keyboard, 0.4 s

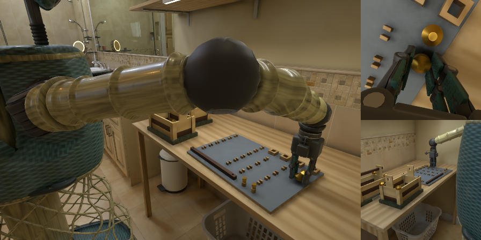R 414 451 599, 0 100 0, 69 0 -73, 29. Base. Camera 491, -1 36 93, 100 3 0

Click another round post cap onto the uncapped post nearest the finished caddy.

> a24 r43 w27 e1 x29
